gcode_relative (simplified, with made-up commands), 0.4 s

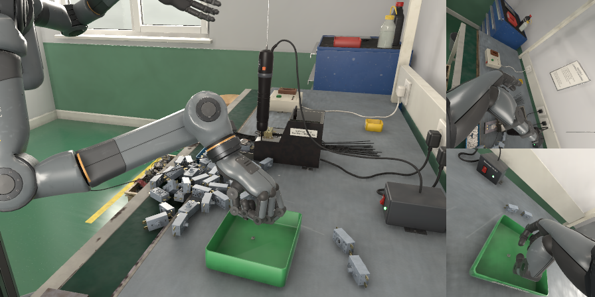R 423 -489 46, -7 -4 -100, 52 -86 0, 7, tips 18 29 107, 25 63 109, 6 44 75, -13 40 67. L 578 36 431, 39 -91 -18, -82 -42 39, 96, tips 17 13 122, 29 -106 123, 6 -107 125, -18 -107 121. Camera 112 -948 431, 43 81 -39, 88 -47 0

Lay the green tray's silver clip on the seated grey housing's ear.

T1 G91 G1 X-1.0 Y2.2 Z-19.2 A1.6 B-2.9 C-0.4 S7.4
